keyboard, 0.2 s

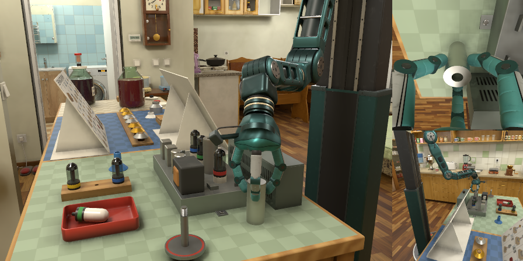R 120 301 662, 0 100 0, 21 0 98, 36, tips 0 -26 152, 22 13 153, -23 13 152. Base. Camera 1215, 0 25 97, 100 2 0

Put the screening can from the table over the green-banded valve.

> x18 thumb 0 14 -5 index -15 -9 -8 middle 16 -8 -8
